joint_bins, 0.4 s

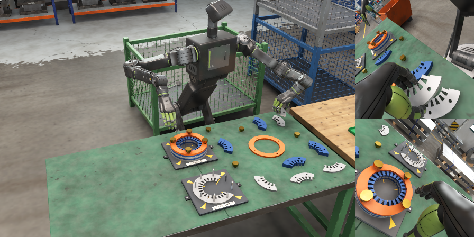R joints 112 114 -109 124 70 -62 24, 332 -479 171, 0 0 -100, 99 -17 0, 96, tips 15 -12 123, 21 106 124, 4 106 125, -13 107 122, -28 104 102. L joints 54 34 -42 74 93 -104 -77, 470 203 104, -8 2 -100, 37 93 -1, 43, tips 15 -16 124, 21 -74 126, 4 -74 125, -12 -78 122, -28 -70 110. Torso joints 445. Base. Camera 1778 -1274 1217, -73 43 -53, 51 86 -1

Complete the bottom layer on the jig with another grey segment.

128 128 128 129 128 127 129 255 128 128 128 128 128 128 128 128 128 128 128 128 128 128 128 128 129 128 128 128 128 128 76 128 128 128 128 128 128 128 128 128 128 128 128 128 128 128 128 155 72 122
